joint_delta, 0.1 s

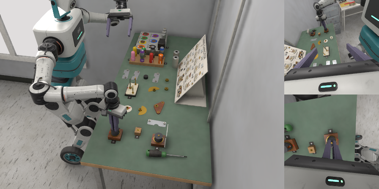R joints 82 78 -83 92 -91 90 125, 428 -489 66, -1 0 -100, -93 37 1, 8. L joints 59 40 -24 118 -70 89 -26, 372 62 305, -1 -81 -59, -99 9 -11, 128. Torso joints 314. Base. Camera 631 -1267 1014, -6 74 -67, 100 9 1

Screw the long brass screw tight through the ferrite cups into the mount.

R489500512503494502788492 L500500500500500500500500 B500500500
